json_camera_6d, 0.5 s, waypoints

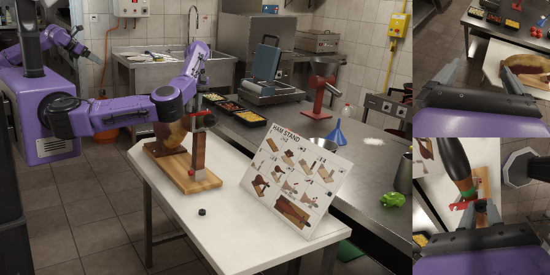R -49 -113 1396, -7 92 37, -87 13 -48, 27. L -530 -374 1743, 63 38 68, 60 33 -73, 94. Base. Camera 774, 4 -92 -38
{"right": {"position": [-0.049, -0.113, 1.396], "rotation": [0.496, 0.359, -0.790, -0.865, 0.129, -0.484], "gripper": 0.027}, "left": {"position": [-0.530, -0.374, 1.743], "rotation": [0.497, -0.867, 0.019, 0.596, 0.325, -0.734], "gripper": 0.094}, "base": [0.000, 0.000, 0.000]}

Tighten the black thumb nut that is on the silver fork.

{"right": {"position": [-0.049, -0.112, 1.397], "rotation": [-0.449, 0.293, -0.844, -0.890, -0.232, 0.392], "gripper": 0.000}, "left": {"position": [-0.531, -0.374, 1.743], "rotation": [0.497, -0.868, 0.014, 0.594, 0.328, -0.734], "gripper": 0.094}, "base": [0.000, 0.000, -0.001]}
